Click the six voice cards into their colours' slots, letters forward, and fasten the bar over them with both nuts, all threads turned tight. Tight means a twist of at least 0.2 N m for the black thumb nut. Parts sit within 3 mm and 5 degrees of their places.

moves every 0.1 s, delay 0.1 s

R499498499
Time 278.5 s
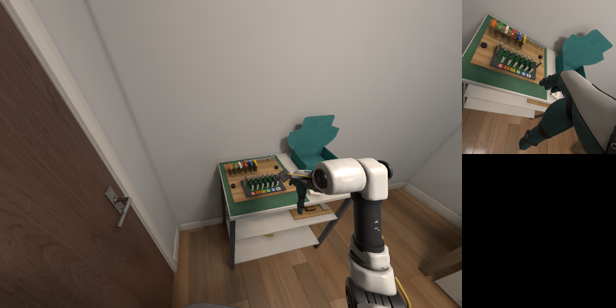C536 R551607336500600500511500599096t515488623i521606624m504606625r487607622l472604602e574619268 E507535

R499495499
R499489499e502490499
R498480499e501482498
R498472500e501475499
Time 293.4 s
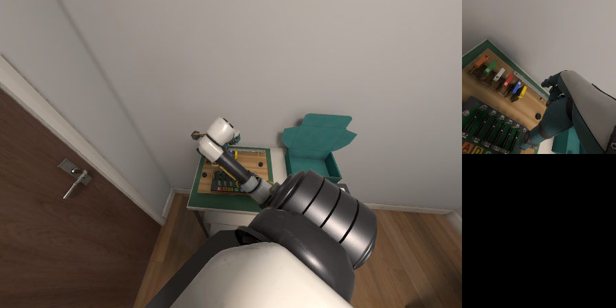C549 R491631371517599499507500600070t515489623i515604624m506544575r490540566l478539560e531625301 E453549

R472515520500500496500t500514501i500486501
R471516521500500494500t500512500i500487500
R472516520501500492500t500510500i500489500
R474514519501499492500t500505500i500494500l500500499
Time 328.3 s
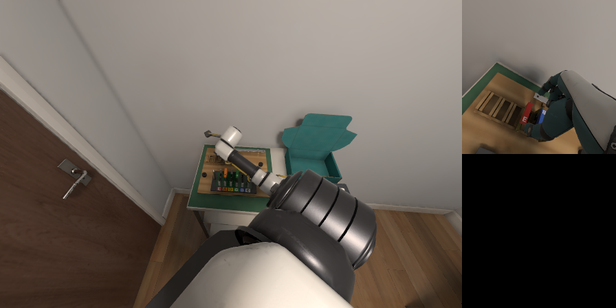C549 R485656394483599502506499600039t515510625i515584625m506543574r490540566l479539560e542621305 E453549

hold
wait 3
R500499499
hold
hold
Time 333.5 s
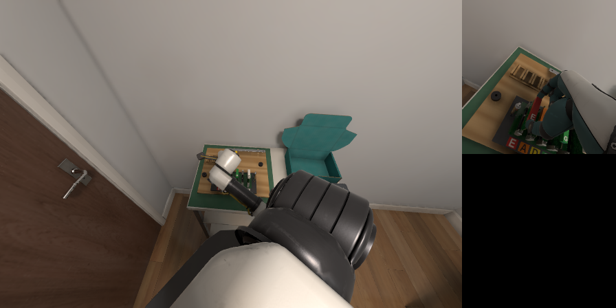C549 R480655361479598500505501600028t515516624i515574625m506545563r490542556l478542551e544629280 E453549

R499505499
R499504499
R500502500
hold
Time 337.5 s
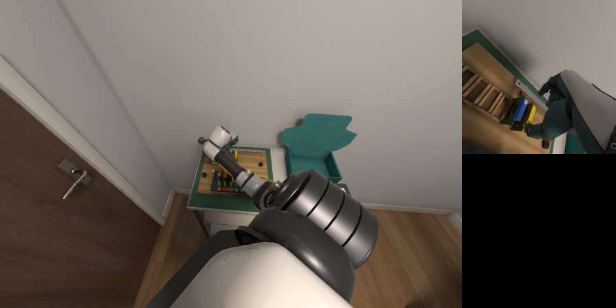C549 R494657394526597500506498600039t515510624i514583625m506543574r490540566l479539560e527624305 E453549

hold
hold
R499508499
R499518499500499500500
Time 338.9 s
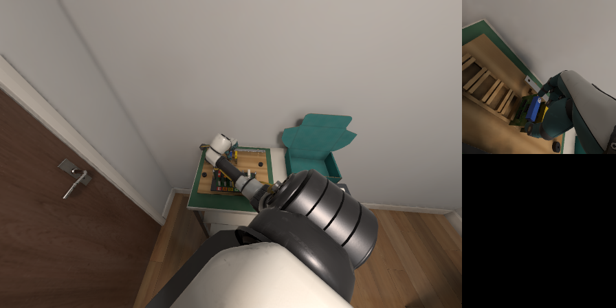C549 R494667394526597501505498600034t515513624i515579625m506543574r490540566l479539560e526625303 E453549

Rt500504500i501494500
Rt500504500i500495500
hold
R500496499t501510498i501491498m500500497r500500498l500500498
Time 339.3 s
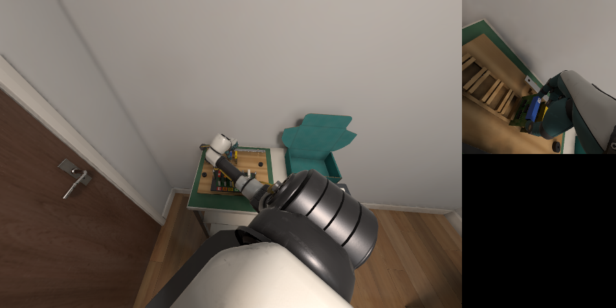C549 R494667394526597501505498600030t515515625i515576626m506543574r490540566l479539560e526625303 E453549

R500485499t501515498i502486497r500500497l501500497
R500473499500499500500t501514498m500500497
R499462498498493499500t501516498i501485498m500500497r500500497l501501497
R499458497496485497500i501486497m500500497r500500497
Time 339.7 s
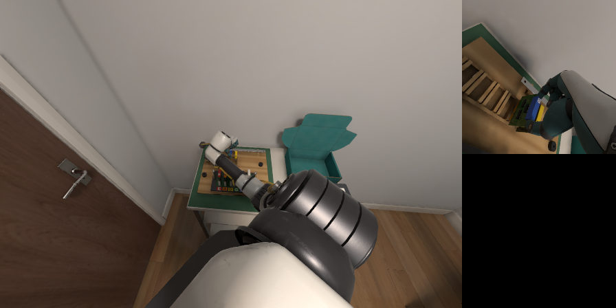C549 R494659394526597501503498600028t515516624i515574625m506543571r490540563l479539557e528624305 E453549

R501463495493474494500m500500497r500500497l500500498
R502472491491465491500i502485497m500500497r500500497l500500498
R503480488490460489500
R503485486490460488500m500500497r500501498l500501498
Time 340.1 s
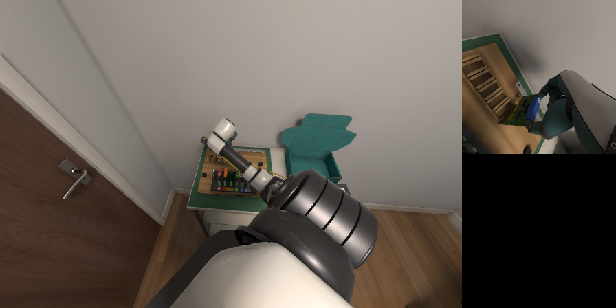C549 R495646392535594504463510593028t515516624i515574625m506544566r491540559l479540554e539619310 E453549

R504489484491460488500
R504493483490460488500
R505496483490461488500m500501498r499501498l500501499
R505497484490460489500
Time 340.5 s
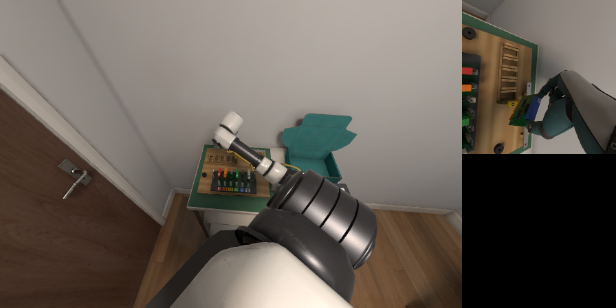C549 R497642387545588514426528561028t515516625i515574625m506544564r491541558l479540552e548614313 E453549

R506498484490460490500
R506498484490460491500m500501500r500502499l500501499
R507499484489460492500
R507498484489460494500
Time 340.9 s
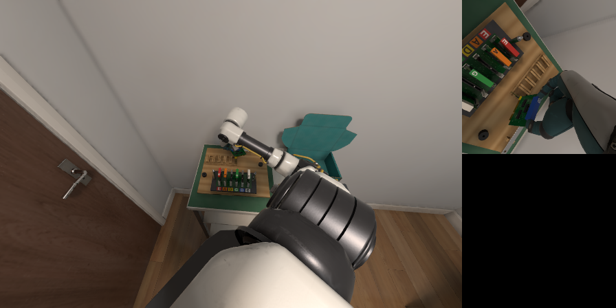C549 R500642380545584531412548499028t515516625i515574625m506545563r490542556l478542551e559603319 E453549

R507498484489460495500
R507498484488460497500
R509498484487460499500
R510498484486461502500
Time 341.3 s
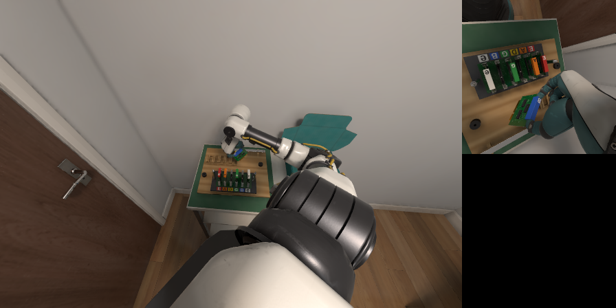C549 R502641374532586540429549450028t515516625i515574625m506545563r490543556l478542551e563596322 E453549

R510498483484462505500
R511498483483463509500
R513500481481466513500
R514504481480471516500
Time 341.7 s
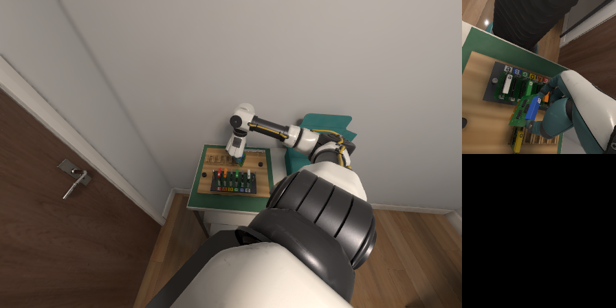C549 R506642366501596528473527407028t515516625i515574625m506545563r490543556l478542551e570580327 E453549

R512514483482481517500
R509523486485490515500
R505524491491496509500
R501519496
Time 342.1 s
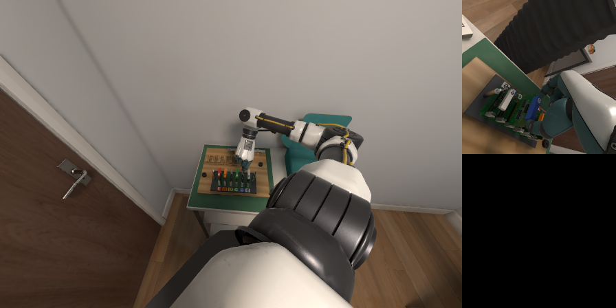C549 R510649358475597501494500400028t515516625i515574625m506545563r490543556l478542551e570584325 E453549

R500510499
R499503499
hold
hold
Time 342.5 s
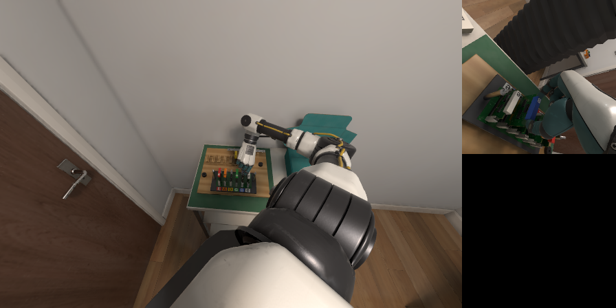C549 R510653358474596500495499400028t515516625i515574625m506545563r490543556l478542551e569587324 E453549

hold
R500498499501501501500
R500499498502501503500
R500501498
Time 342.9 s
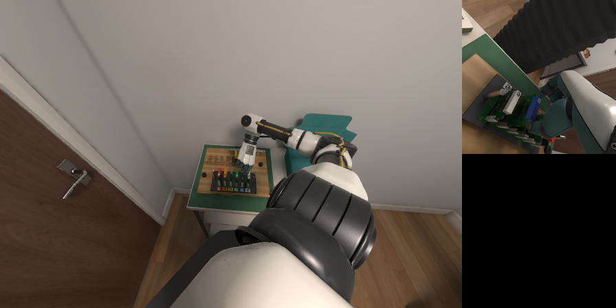C549 R510653358472596502494500400028t515516625i515574625m506545563r490543556l478542551e570585324 E453549

R499502499
R499504499
R499504499
R499504500
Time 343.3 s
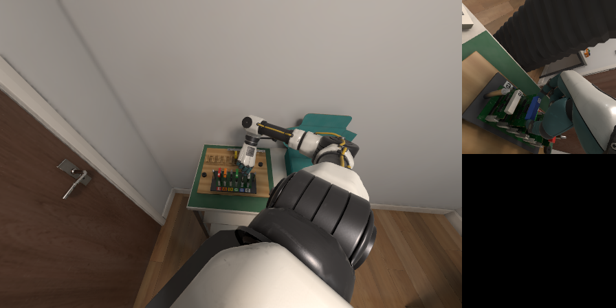C549 R510655358471596502494500400028t515516625i515574625m506545563r490543556l478542551e570586323 E453549

R499504500
R499502499
hold
hold
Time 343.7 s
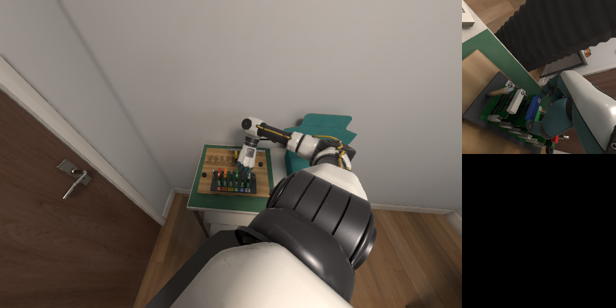C549 R510657358471596502494500400028t515516625i515574625m506545563r490543556l478542551e569589322 E453549

R500502499
R500506499
R499508499
R499507499
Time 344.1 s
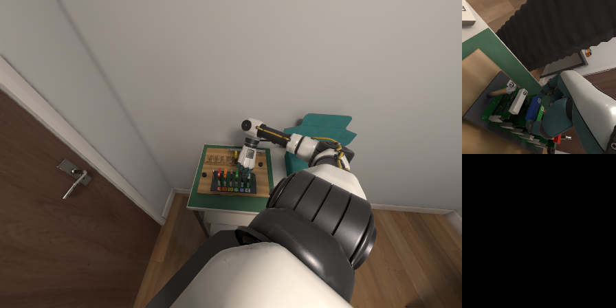C549 R510659358471596502494500400028t515516625i515574625m506545563r490543556l478542551e568591321 E453549

R499507499
R499507500
R499508500
R500509499
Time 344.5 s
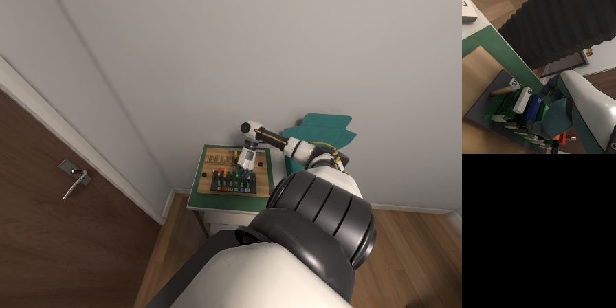C549 R509662358471596502494500400028t514517624i515574625m506545563r490543556l478542551e566594321 E453549

R500512499
R500515500
hold
R499515500
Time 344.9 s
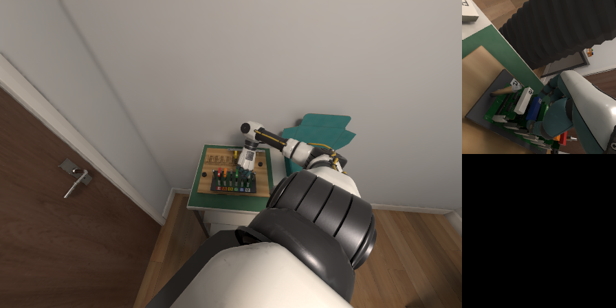C549 R510662359471596502494501400028t513516624i514574625m506545563r490543556l478542551e565596322 E453549

hold
hold
R499508499t502511499i502488499
R499502499t501504500i501496500
R498499499t500499500i500501500
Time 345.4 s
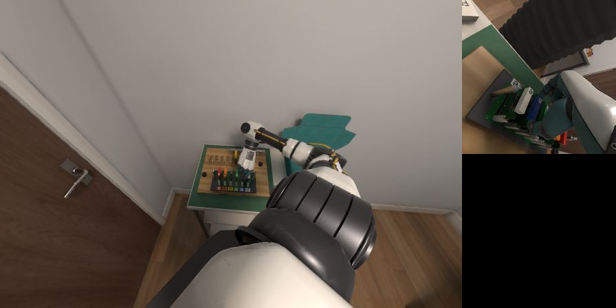C549 R510662359471596502494500400028t513517624i514575625m506545563r490543556l478542551e566595322 E453549

R498497499t500496500i500503500
R499495498t500494500i500504500
R499492498501500499500t501493500i501507500m500499505r500498504l500498504
R498482500503501496500t501496500m500498507r500499504l500499503
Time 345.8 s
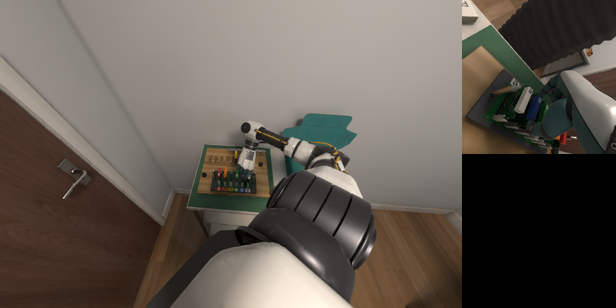C549 R510661358471596502494500400035t513512624i514579625m506545563r490543556l478542551e567593321 E453549

R496473502506504492500t501499500i501503500m500498508r500498507l501498505
R494474508510514484500t501500500m500500506l500500503
R492481513514526479500r500500503l500500503
R491489515514534481500m500500502r500500502l500500502
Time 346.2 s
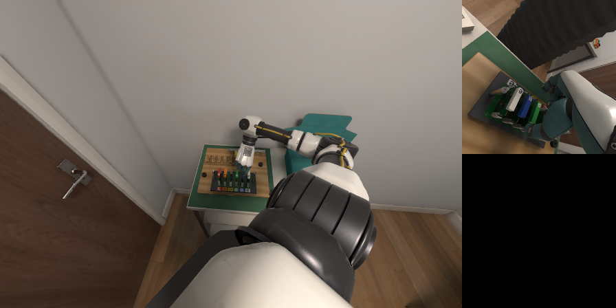C549 R509653361489598516481513403039t515510624i515584625m506543572r490540563l478540556e570586323 E453549

R491495515512538485500r500500502
R492499515510541489500m500500501l500500501
R493500515510542491500r500500501l500500501
R493500514509543494500r500500501
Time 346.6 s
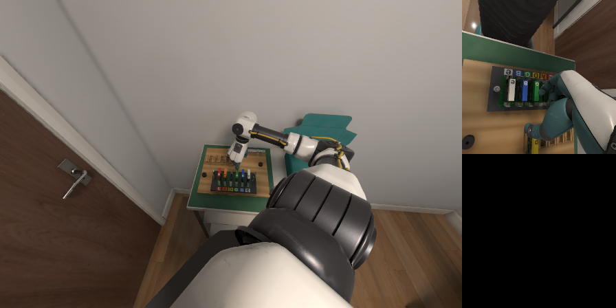C549 R507651368523593528438536431039t515510624i515584625m506543574r490540565l478540558e567592321 E453549

R493499513509543496500
R494499514509543498500l501499501
R495499514509543500500
R496499514509543502500
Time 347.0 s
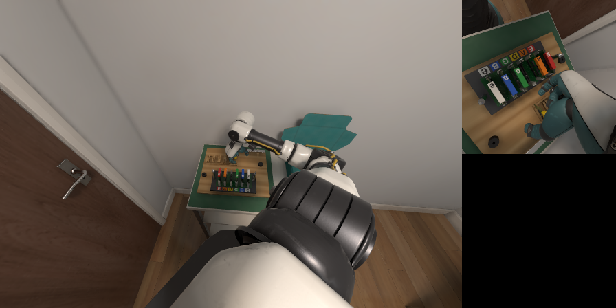C549 R506651374543589518412546484039t515510624i515584625m506544574r490540566l479539559e564599319 E453549

R496499514509543504500
R497499514510542506500
R497498515510542507500
R498498514510541509500
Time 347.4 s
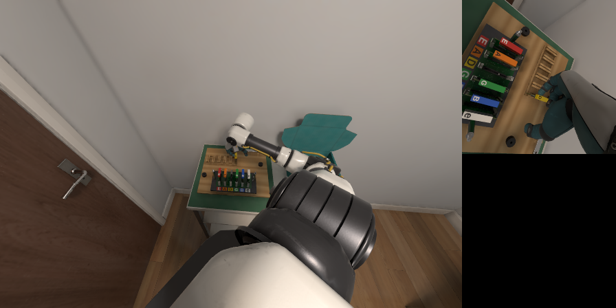C549 R504651380543590502419537545039t515510624i515584625m506544574r490540566l479539559e562603316 E453549

R498498515511541511500
R498499515512540513500
R498499515512539514500
R498502516511539516500
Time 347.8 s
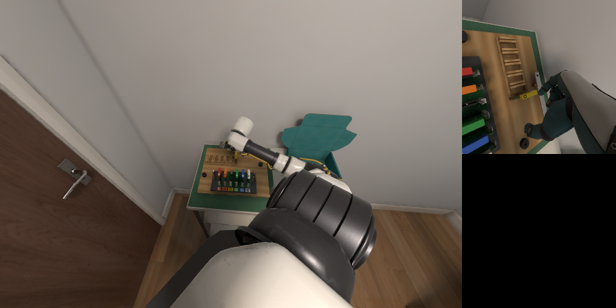C549 R503651386525597496455516588039t515510624i515584625m506544574r490540566l479539559e560608312 E453549

R497505516510537517500
R498512512508530514500
R499517508505521510500
R499512504502512505500
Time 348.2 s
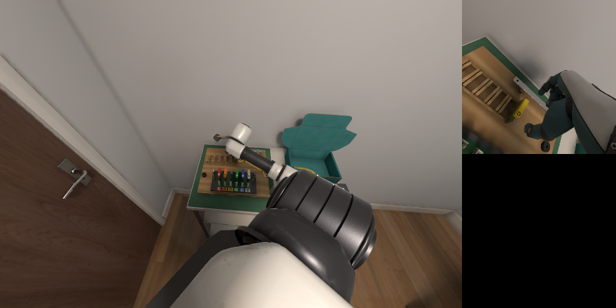C549 R502655393503600501500499600039t515510624i515584625m506544574r490540566l479539559e554615307 E453549

hold
hold
hold
R498509499501499500500
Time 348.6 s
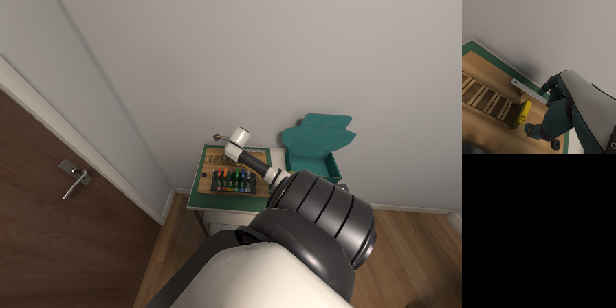C549 R502657394500600502507498600039t515510624i515584625m506544574r490540566l479539559e553616307 E453549

R498519499
R498522499500499500500
R499517499
R499510499
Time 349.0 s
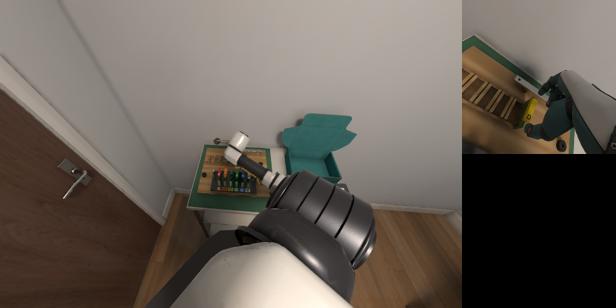C549 R501665394500600502506498600039t515510624i515584625m506544574r490540566l479539559e550619304 E453549

hold
hold
hold
Rt500505500i500494500
R500499500
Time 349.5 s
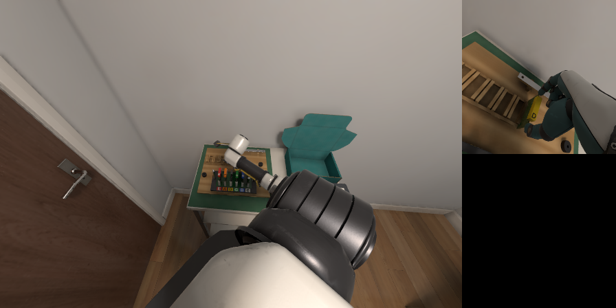C549 R501667393500600502505498600039t515510624i515583625m506544574r490540566l479539559e549620303 E453549

Ri500495500
Rt500504500i500495500
Ri500495500
Rt500499500i500499500
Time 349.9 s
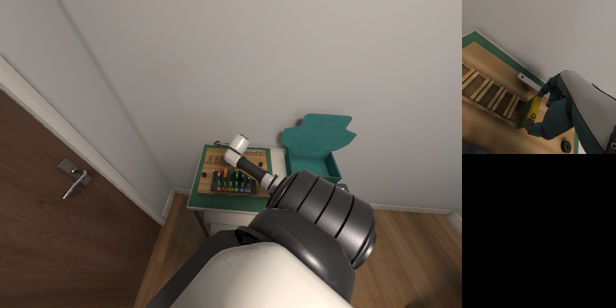C549 R501667394500600502505498600031t515515624i515577625m506544574r490540566l479539559e549620303 E453549

R499498499t501506499i501495499m500500499r500500499l500500499
R499496499t501507499i501493499m500500497r500500497l500500498
R499486499t501510499i501491499l500500497
R499475499t500510499i501490499m500500497r500500497
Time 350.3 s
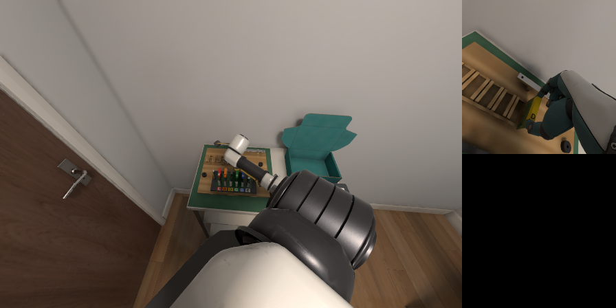C549 R501666394500600502505498600029t515516624i515575625m506544572r490540564l479539558e550619304 E453549

R499462498t500512499i501489499m500500497r500500497l501501498
R499455496t500513498i501487498m500500497r500500497l501501498
R498455488500500501500t501515498i501486497m500500497r500500497l500501498
R495462478500500502500t501516498i501484497m500500497r500500497l500500498
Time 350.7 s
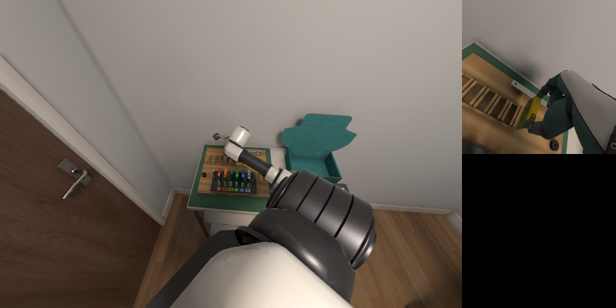C549 R501653393500600503506497600028t515516624i515575625m506544569r490540561l479540555e555614308 E453549

R493475465500500503500
R491487455500500503500i502485497m500500497r500501498l500501498
R490495450500499503500
R490499450500500503500
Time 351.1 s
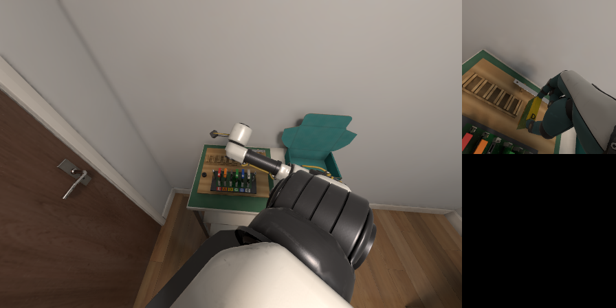C549 R498641377496600503506497600028t515517625i515574625m506544565r491541558l479541552e566609304 E453549

R491504458500500502500m500501498r499501499l500501499
R492509468499500502500
R494517479
R496523487r500501499
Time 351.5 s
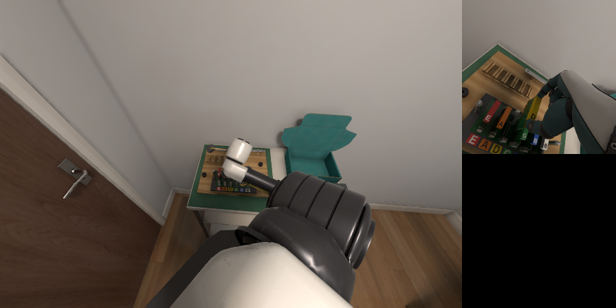C549 R495644361492600503506497600028t515517625i515574625m506545563r490542557l478542551e562619290 E453549

R498523494
R498518498
R498509500
hold
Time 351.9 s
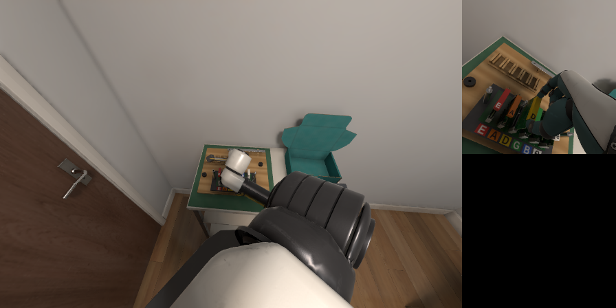C549 R495653359492600503505498600028t515517625i515574625m506545562r490542556l478542551e558623283 E453549

hold
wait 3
R498499500
hold
hold
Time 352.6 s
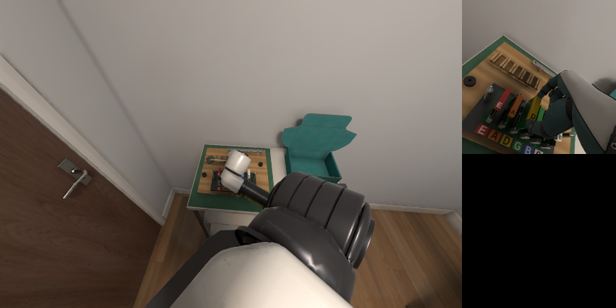C549 R495653359492600503505498600028t515517625i515574625m506545562r490542556l478542551e558623283 E453549

hold
R499499500500500499500
R499499501499500498500
R498500501499501497500
R498502500
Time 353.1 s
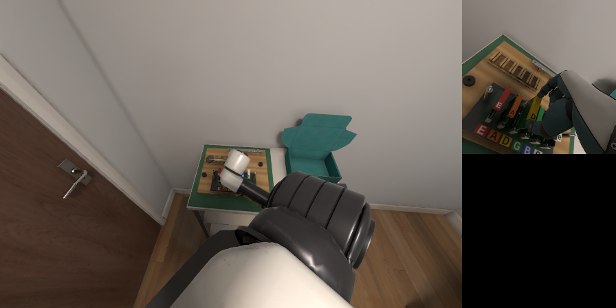C549 R495654360494600502506499600028t515517625i515574625m506545562r490542556l478542551e556624283 E453549

R499504500
R499505500
R499505499
R499504499
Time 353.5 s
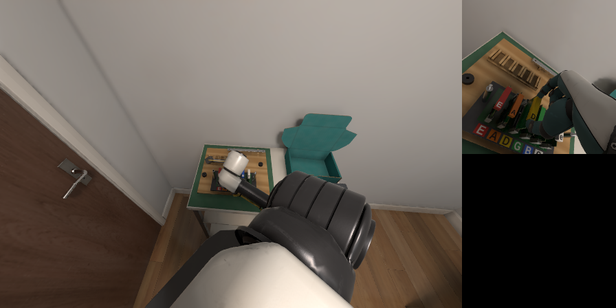C549 R495656360495600502506499600028t515517625i515574625m506545562r490542556l478542551e555625282 E453549

R499503500
R499501500
hold
hold
R499502499
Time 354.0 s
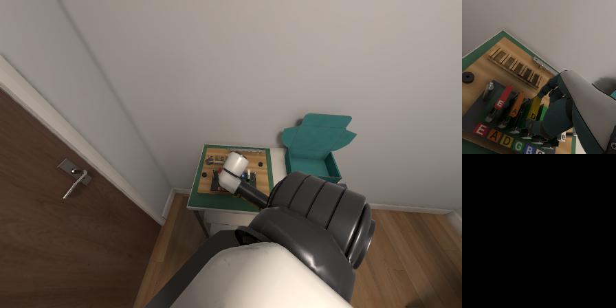C549 R495657360495600502506499600028t515517625i515574625m506545562r490542556l478542551e555625281 E453549

R499506499
R498508500
R498508500
R499508500
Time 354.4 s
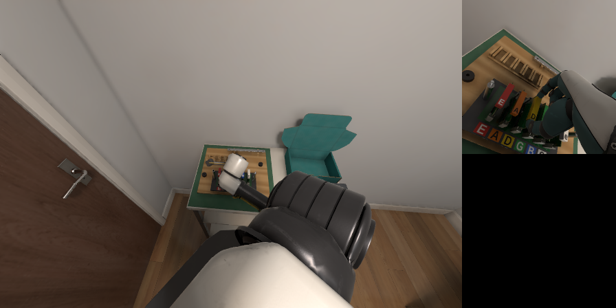C549 R495660360495600502506499600028t515517625i515574625m506545562r490542556l478542551e554626280 E453549

R499507499
R499507499
R499510500
R500513500
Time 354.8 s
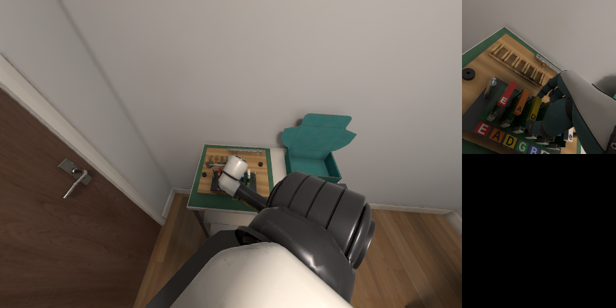C549 R494662360495600502506498600028t515516625i515574625m506545562r490542556l478542551e553626279 E453549

R500516500
R500516500
hold
hold
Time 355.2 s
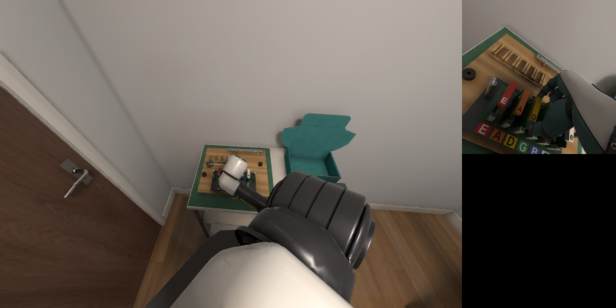C549 R494662361494600501506499600028t514516624i515574625m506545562r490542556l478542551e553626282 E453549

R501509499t501509499i501493499
R501503499t500501500i500501500
R500499499t500498500i500502500
R500497498t500496500i500504500
